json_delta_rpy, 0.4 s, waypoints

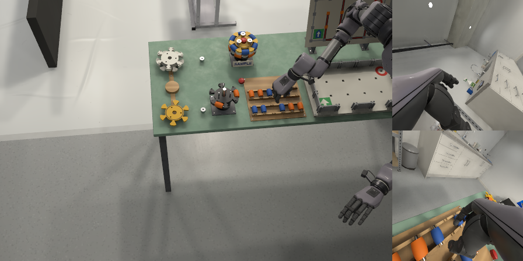R 214 -412 888, -8 -5 -100, 100 -5 -8, 19, tips 14 23 124, 23 70 126, 5 44 74, -11 40 66, -27 38 59. L 484 216 1095, 72 25 -65, -69 13 -71, 96, tips 15 12 123, 26 -105 124, 5 -106 125, -16 -106 122, -40 -102 103. Base. Camera 1246 307 2556, -30 -41 -86, -82 57 1

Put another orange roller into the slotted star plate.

{"right": {"position": {"x": -36.3, "y": 31.1, "z": -18.2}, "rotation": {"roll": 2.4, "pitch": -3.6, "yaw": -29.7}, "thumb": {"thumb_x": 0.1, "thumb_y": -0.1, "thumb_z": 0.0}, "index": {"index_x": -0.2, "index_y": 0.1, "index_z": 0.0}, "middle": {"middle_x": 0.0, "middle_y": 0.0, "middle_z": -0.2}, "ring": {"ring_x": -0.2, "ring_y": 0.1, "ring_z": -0.5}, "little": {"little_x": -0.2, "little_y": -0.1, "little_z": -0.4}}, "left": {"position": {"x": 0.0, "y": 0.2, "z": 0.0}}, "base": {"forward": 0.2, "left": 0.1, "turn_left": 0.0}}
